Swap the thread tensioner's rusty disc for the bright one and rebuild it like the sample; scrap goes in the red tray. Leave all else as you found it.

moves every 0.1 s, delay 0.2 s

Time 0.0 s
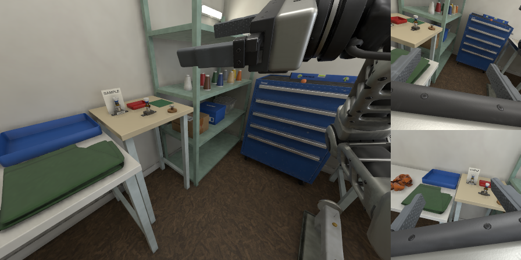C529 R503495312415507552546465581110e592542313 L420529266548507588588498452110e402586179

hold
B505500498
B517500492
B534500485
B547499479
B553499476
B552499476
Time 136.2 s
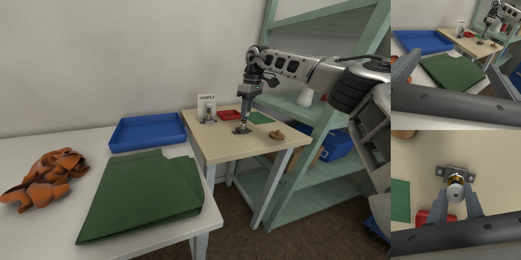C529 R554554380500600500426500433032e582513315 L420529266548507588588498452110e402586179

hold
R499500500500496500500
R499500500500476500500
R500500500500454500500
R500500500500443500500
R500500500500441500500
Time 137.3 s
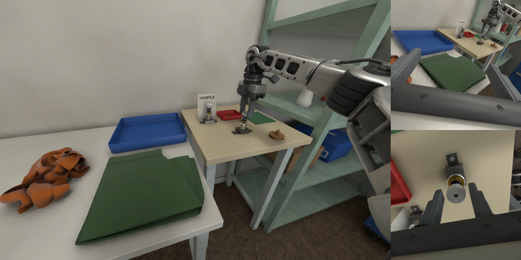C529 R554554380500600500538500408042e582515315 L420529266548507588588498452110e402586179

R500500500500440500500
R500501500500441500500
R500500500500441500500
R500500500500440500500
R500500500500440500500
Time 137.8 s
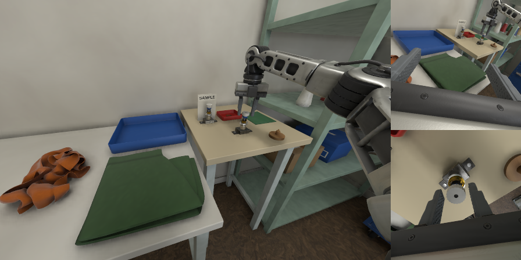C529 R554554380500600500600500491042e582516315 L420529266548507588588498452110e402586179

R500500500500440500500
R500500500500441500500
R500500500500441500500e500498499
R500500500500440500500
R500499500500440500500
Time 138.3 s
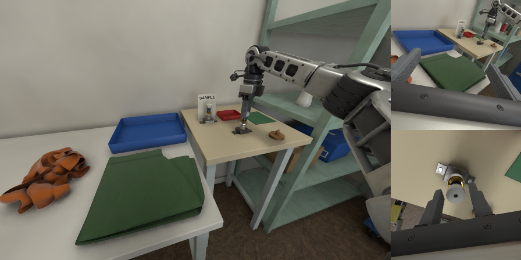C529 R554554380500600500553500585042e582517316 L420529266548507588588498452110e402586179

R500500500500440500500
R500500500500441500500
R500500500500441500500
R500500500500440500500
R500500500500440500500
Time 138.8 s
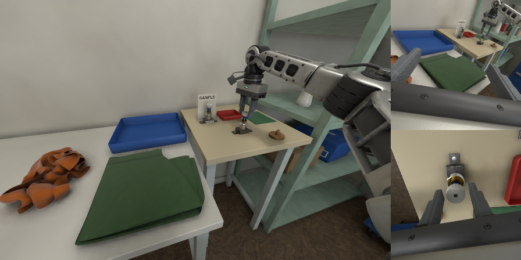C529 R554554380500600500449500586042e582517316 L420529266548507588588498452110e402586179

R500500500500441500500
R500500500500445500460e499498501
R500500500500465500460
R500500500500486500463
hold
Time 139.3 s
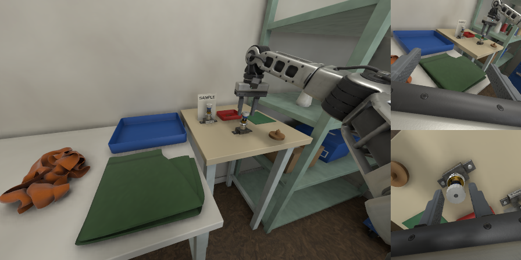C529 R554554380500600500400500496037e582518316 L420529266548507588588498452110e402586179

R500500500500504500500
R500500500500525500500
R500500500500547500500
R500500500500557500500
R500500500500559500500
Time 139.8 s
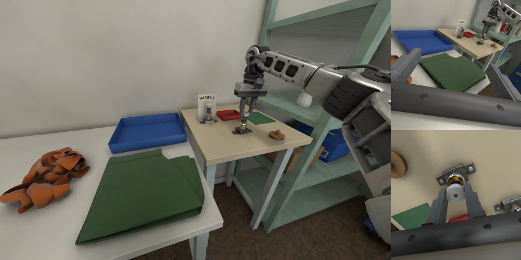C529 R554554380500600500400500498028e583518316 L420529266548507588588498452110e402586179

R500500500500559500500
R500500500500559500500e500496499
R500500500500560500500
R500500500500560500500
R500500500500559500500
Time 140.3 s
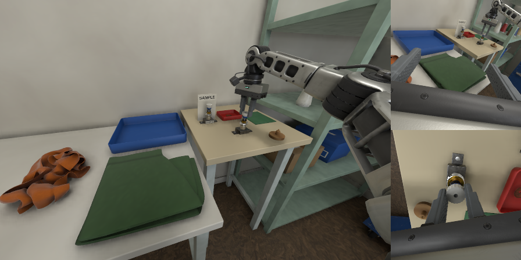C529 R554554380500600500451500587028e583517316 L420529266548507588588498452110e402586179

R500500501500559500500
R500500501500560500500
R500500501500560500500
R500500501500560500500
R500500501500559500500e499495498
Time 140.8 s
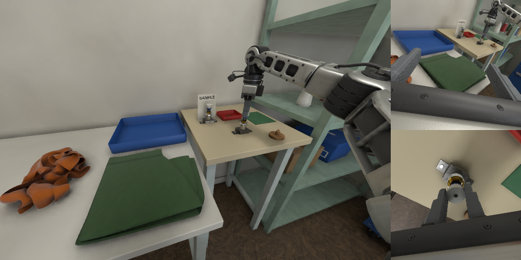C529 R554554380500600500555500584028e582517316 L420529266548507588588498452110e402586179

R500500501500559500500
R500500501500560500500
R500500501501560500500
R500500501501560500500
R500500501500559500500
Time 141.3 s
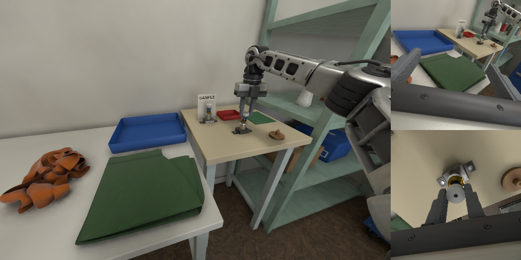C529 R554554380500600500599500490028e582516316 L420529266548507588588498452110e402586179

R500500501500559500500
R500500501500560500500
R500500501500560500500
R500500500500559500500e500495498
R500500500500556500500
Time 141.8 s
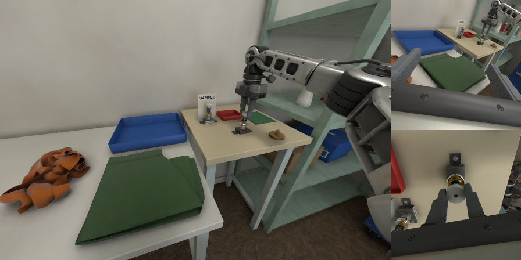C529 R554554380500600500536500407028e582515316 L420529266548507588588498452110e402586179

R500500501500537500500
R500500501500516500500
hold
hold
R500498501
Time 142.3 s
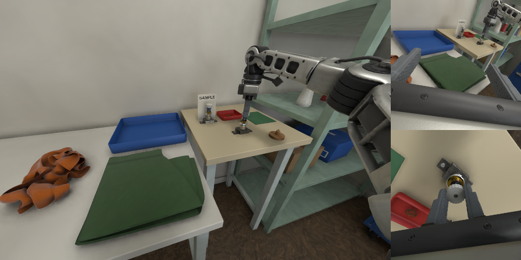C529 R554554380500600500465500406027e582514315 L420529266548507588588498452110e402586179

R500497500
hold
hold
hold
R500497501501502500523
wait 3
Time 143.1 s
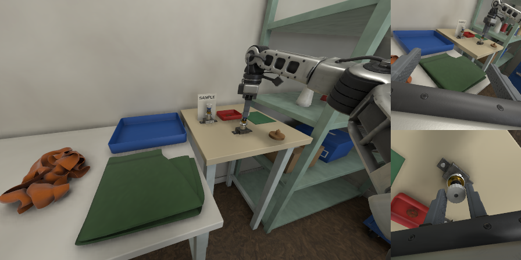C529 R554554380500600500464500407047e582514315 L420529266548507588588498452110e402586179

R500493499499500500530
R500479499
R500467497503494500531
R501462492508483500500
R503465487513472498500
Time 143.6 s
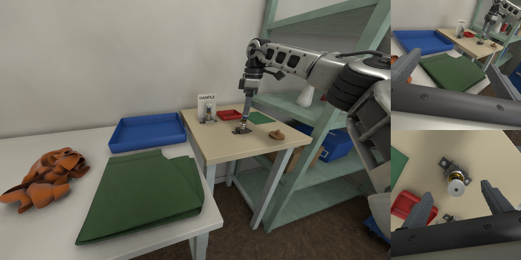C529 R554548380500600500464500407094e580512315 L420529266548507588588498452110e402586179

R503475484516465496500
R503483483517462494500
R503486482518461492500
R502486482518462490500
R502487482518463487500
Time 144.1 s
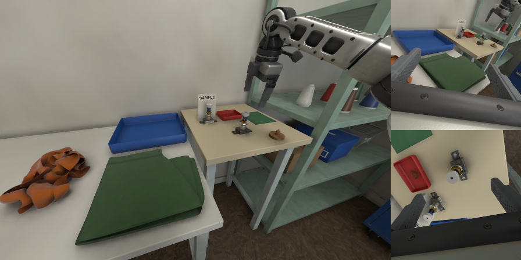C529 R555533372499596526521526406110e594509306 L420529266548507588588498452110e402586179

R502487482518464484500e525512479
R502486481518465482500e522512480
R502487483516469482500e518512483
R502490487514476485500
R501493491509485489500
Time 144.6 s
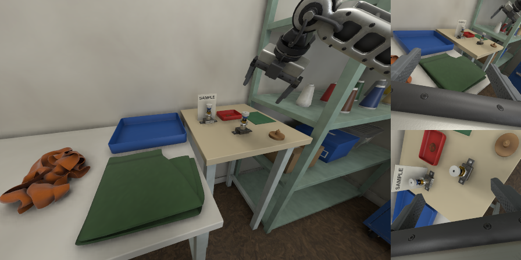C529 R556526362496583556581536453110e608516295 L420529266548507588588498452110e402586179

R500497496504493495500
hold
hold
hold
hold
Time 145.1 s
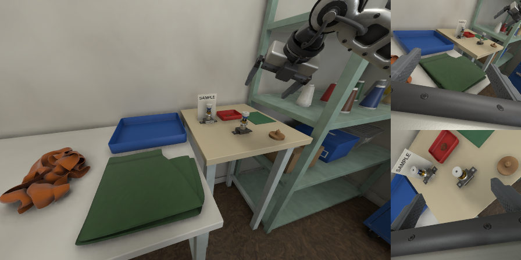C529 R557523359494576564592529474110e612519291 L420529266548507588588498452110e402586179

hold
hold
hold
hold
hold
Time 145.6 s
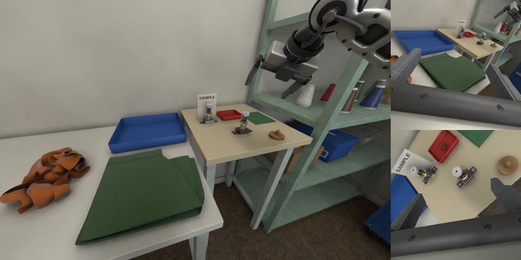C529 R557523359494576564592529474110e612519291 L420529266548507588588498452110e402586179

hold
hold
hold
hold
hold
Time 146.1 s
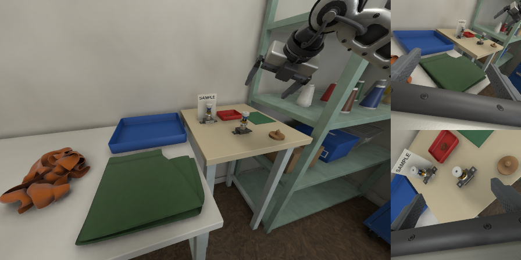C529 R557523359494576564592529473110e612519291 L420529266548507588588498452110e402586179

done
